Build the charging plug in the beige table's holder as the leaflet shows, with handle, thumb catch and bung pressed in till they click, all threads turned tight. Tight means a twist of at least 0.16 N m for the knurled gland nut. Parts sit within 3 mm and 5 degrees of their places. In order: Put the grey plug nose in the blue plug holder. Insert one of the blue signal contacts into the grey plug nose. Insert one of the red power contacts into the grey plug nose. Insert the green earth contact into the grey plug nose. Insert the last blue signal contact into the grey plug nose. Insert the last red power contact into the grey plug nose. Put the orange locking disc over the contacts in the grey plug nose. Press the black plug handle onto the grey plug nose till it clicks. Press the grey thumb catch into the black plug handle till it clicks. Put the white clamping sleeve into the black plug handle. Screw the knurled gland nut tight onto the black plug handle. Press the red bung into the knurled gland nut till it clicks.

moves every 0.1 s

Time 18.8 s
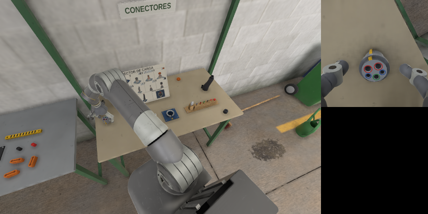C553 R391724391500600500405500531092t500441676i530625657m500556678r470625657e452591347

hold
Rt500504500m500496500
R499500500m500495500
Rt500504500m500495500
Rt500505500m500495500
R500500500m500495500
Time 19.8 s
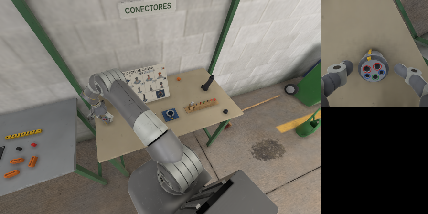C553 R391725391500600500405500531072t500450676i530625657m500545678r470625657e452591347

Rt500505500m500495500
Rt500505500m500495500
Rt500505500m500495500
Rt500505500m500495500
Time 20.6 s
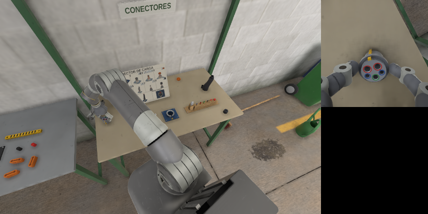C553 R391725391500600500405500531051t500461676i530625657m500535678r470625657e452591347

Rt500502499m500496499
R500499500t500507498i500496504m500487497r500496504
R500493500t500513497i500493506m500479494r500493506
R502486500t500515496i500493506m500478493r500493506
R509482501t500516496i500492506m500477493r500492506
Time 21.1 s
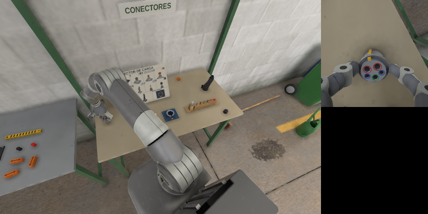C553 R391722391500600500405500531048t500462676i530619662m500533678r470619662e452589346

R519481502500499500500i500492506r500492506
R533483505500498500500i500492506r500492506
R544486506500498500500i500492505r500492505
R550488506499497500500i500492505r500492505
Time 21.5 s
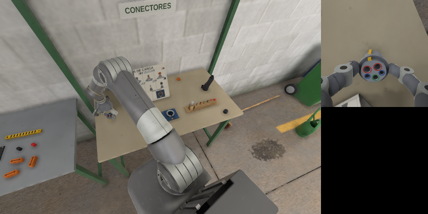C553 R404714393500600501404500529047t500462675i530610668m500533678r470610668e461577347

R551490506499496500500i500492505r500492505
R551492507500496499500i500492505r500492505
R551494507500496499500
R551495506499496499500
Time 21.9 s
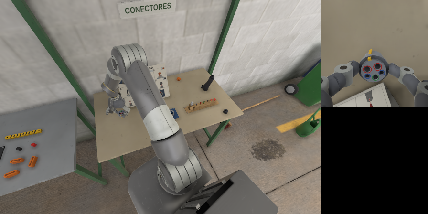C553 R427711396500600501403500522047t500462675i530601674m500533678r470601674e475567350

R551495506499496500500
R551496507500496500500
R551496507500497499500
R551497506500497499500
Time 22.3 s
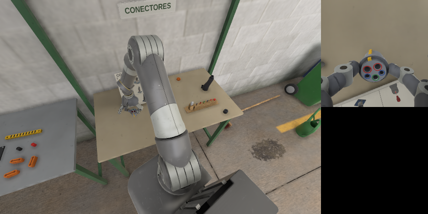C553 R450709399500600500401500516047t500462675i530600675m500533678r470600675e489561352

R551498506500496500500
R552498507499496500500
R552499507499496499500
R551500506500496499500
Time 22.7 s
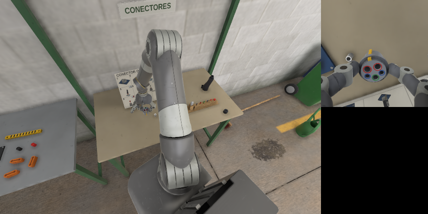C553 R473708401500600500401500510047t500462675i530600675m500533678r470600675e503558353

R551500506500496499500
R552500507500496499500
R552502507500497500500
R551503506500497500500
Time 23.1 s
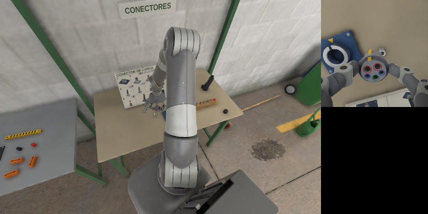C553 R497709405500600500400500504047t500462675i530600675m500533678r470600675e518558353

R549505506500497500500
R542507506500498500500
R533510505500498499500
R520512502
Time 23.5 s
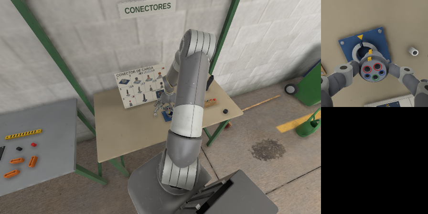C553 R515712407500600500400500500047t500462675i530600675m500533678r470600675e529561354

R508512501
R501508500
hold
R500499500
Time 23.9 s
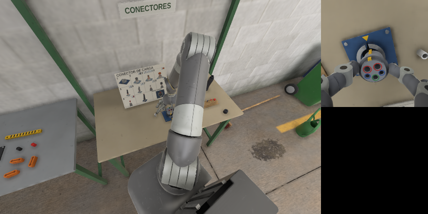C553 R517716407500600500400500500047t500462675i530600675m500533678r470600675e530563356

hold
hold
hold
R502500500500500501500
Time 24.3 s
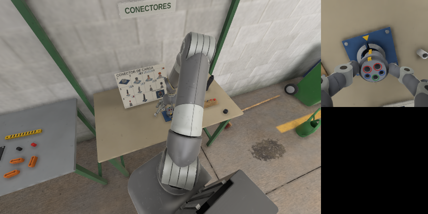C553 R518715407500600500400500500047t500462675i530600675m500533678r470600675e530563356

R504500499500499501500
R504501499500499501500
R502501500
R501501500
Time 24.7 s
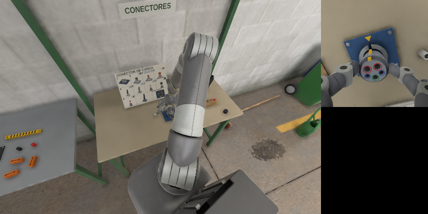C553 R519716407499600500400499499047t500462675i530600675m500533678r470600675e532563356

hold
R501502500
R500503500
R500504500
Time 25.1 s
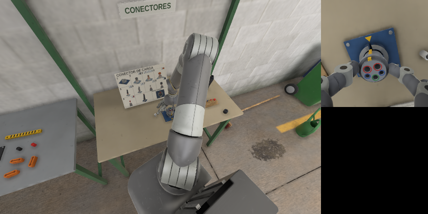C553 R519717407499600500400499499047t500462675i530600675m500533678r470600675e532564356

R500505500
R500508500
R500511500
R500511500
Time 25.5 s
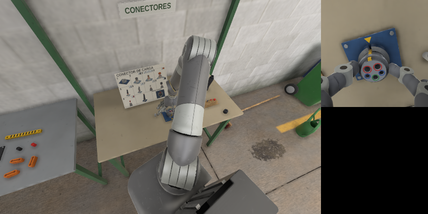C553 R519721407499600500400499499047t500462675i530600675m500533678r470600675e532567358

R500509499
R500505500
hold
hold
hold
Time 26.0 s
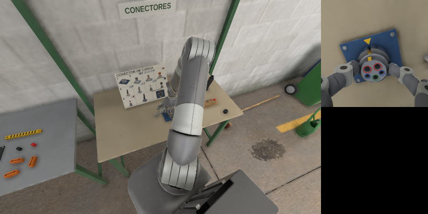C553 R519723407499600500400499499050t500461675i530600675m500534678r470600675e532568359

R500501500t500508499m500488497
Rt500499500m500499500
Rt500498500m500501500
Rt500497500m500502500
Rt500497500m500503500
Rt500494500i500507496m500508500r500507496
Ri500514491m500507500r500514491
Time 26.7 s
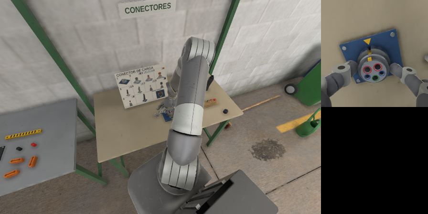C553 R519723407499600500400499499059t500457675i530603673m500539678r470603673e532568359

Rt500498500i500518487m500505500r500514491
Ri500517488r500513491
Ri500512491r500513490
R500495500i500507494r500510492
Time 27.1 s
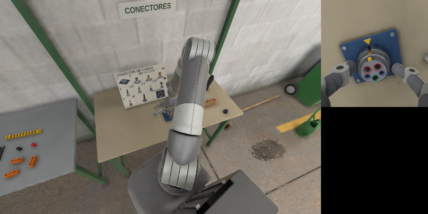C553 R519723407499600500400499499063t500456675i530622659m500542678r470620661e532568359

R500488500i500503497r500507494
R499478501500500501500
R496467502i500505496
R487461507500500501500i500505496
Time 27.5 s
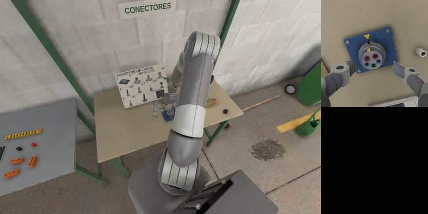C553 R518711408498600500400498499063t500456675i530621660m500542678r470624658e532562354

R476461513500500502500
R468467518499500503500
R465476520499500503500
R468485518500500502500
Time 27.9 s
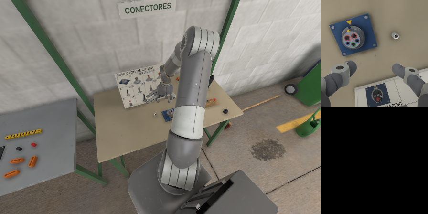C553 R504698416494600500400494499063t500456675i530625657m500542678r470624658e529557351

R475493513500500502500
R485497508
hold
hold
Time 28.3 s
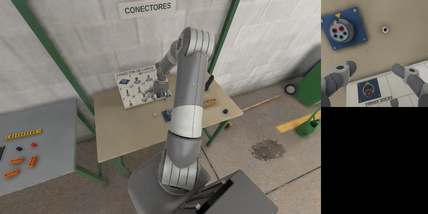C553 R498697419493600500400493499063t500456675i530625657m500542678r470624658e526558353

hold
hold
R500500500 B501500497
B503500487
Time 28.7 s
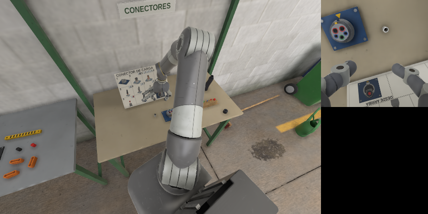C553 R498697419493600500400493499063t500456675i530625657m500542678r470624658e526558353

B507500473
R502500501 B510500460
B513499448
B515499439
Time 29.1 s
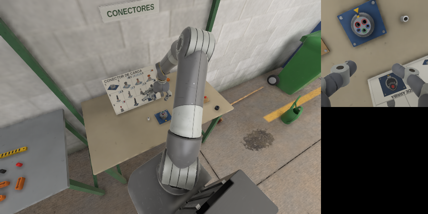C553 R499696419493600500400493499063t500456675i530625657m500542678r470624658e525558352

R501500500 B517499434
B517499430
B518499429
B518499430
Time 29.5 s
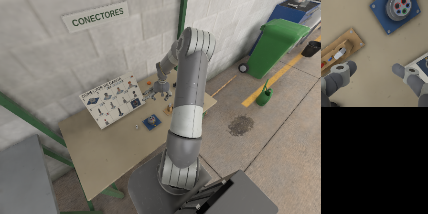C553 R499697419493600500400493499063t500456675i530625657m500542678r470624658e525558352

R500500500 B516499435
B514499442
B512499452
B509499463
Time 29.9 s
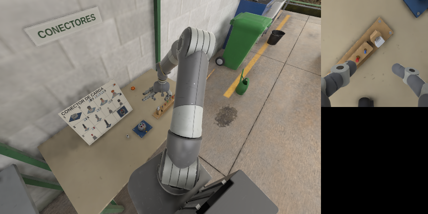C553 R499697419493600500400493499063t500456675i530625657m500542678r470624658e526558352

B506500477
R499500499 B503500491
R498500499
hold
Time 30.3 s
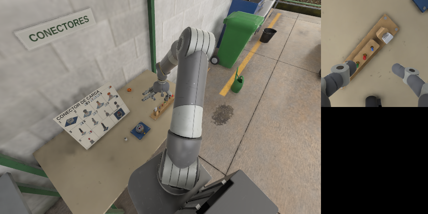C553 R498697419493600500400493499063t500456675i530625657m500542678r470624658e527558353

hold
hold
R500504500
R500508499
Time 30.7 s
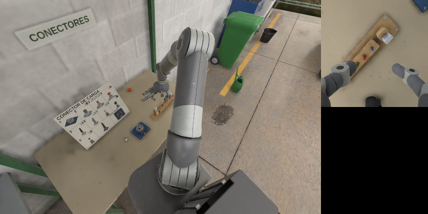C553 R498698419493600500400493499063t500456675i530625657m500542678r470624658e526558353

R500517499
R500525499
R500529500
R499528500
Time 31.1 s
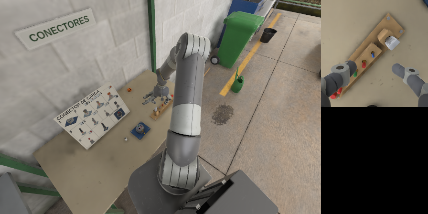C553 R498709418493600499400493499063t500456675i530625657m500542678r470624658e526564357

R499522499
R500514500
R501507500
hold
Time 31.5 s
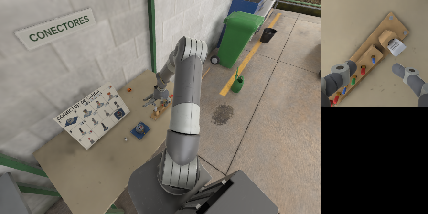C553 R498715418493600500400493499063t500456675i530625657m500542678r470624658e525569360

hold
hold
R499504499t500504500m500496500
R499509499m500495500
R499511499t500504500
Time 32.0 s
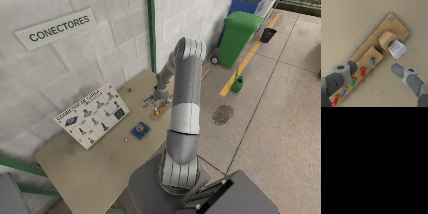C553 R498717418493600500400493499058t500458675i530625657m500539678r470624658e525570361

R499511500t500504500m500495500
R499508500t500504500m500495500
R500506499t500504500m500495500
Rt500504500m500495500
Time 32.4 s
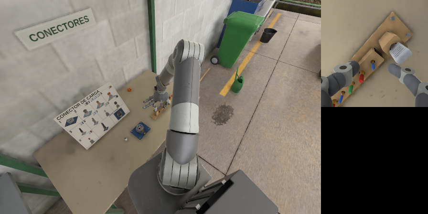C553 R498720418493600500400493499049t500462676i530625657m500534678r470624658e525572363

Rt500504500m500495500
Rt500504500m500495500
Rt500504500m500495500
Rt500504500m500495500
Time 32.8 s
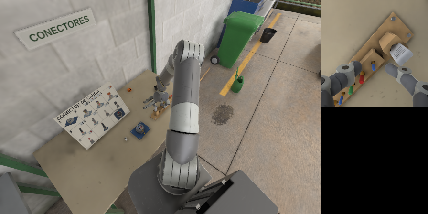C553 R498721418493600500400493499039t500466676i530625657m500528678r470624658e525573363

Rt500504500m500495500
Rt500504500m500495500
Rt500504500m500495500
Rt500504500m500495500
